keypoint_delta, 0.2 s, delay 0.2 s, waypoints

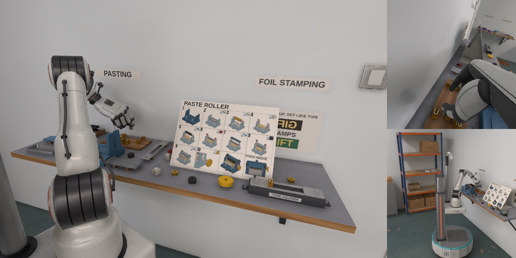R -359 362 1071, 17 92 36, 96 -7 -28, 22, tips 22 36 176, 22 97 178, 9 62 105, -14 57 94, -30 56 84. Base. Camera 452, 1 33 95, 100 -2 0

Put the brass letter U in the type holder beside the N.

R477518520493500501501501498t500500500i500499500m499499499r500500500l500500500 B500500500
